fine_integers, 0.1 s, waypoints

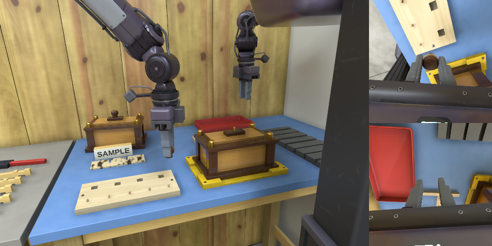R 522 -6 171, 0 0 -100, -95 -31 0, 27. L 167 316 111, 0 -1 -100, 97 -25 0, 27. Base. Camera -393 313 351, 95 -7 -29, -8 -100 -4
52234,-589,17053,-25427,18433,-32,2661,16706,31638,11115,24840,19139,-35,2723,0,0,0

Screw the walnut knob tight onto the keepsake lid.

52314,-588,17003,-25472,18441,-93,2661,19701,28077,12653,22215,22303,-21,24,-10,22,0
